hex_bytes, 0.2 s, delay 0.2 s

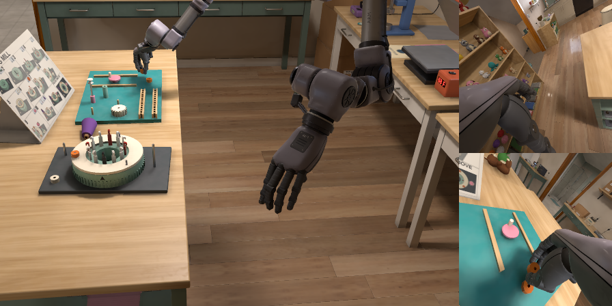R -347 874 1966, 0 100 0, -68 0 74, 17, tips 15 30 125, 22 62 125, 5 63 125, -12 43 56, -28 40 51. L 133 620 815, 0 100 0, 71 0 71, 96, tips 15 12 123, 26 -105 124, 5 -106 125, -16 -106 122, -40 -102 103. Base. Camera 947, 2 55 84, 100 -3 0

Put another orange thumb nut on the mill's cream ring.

800800800800800800F9280080080080080080080080080080080080080080080080080080080080080000080080080080080080080080080080080080080080080075E82386C
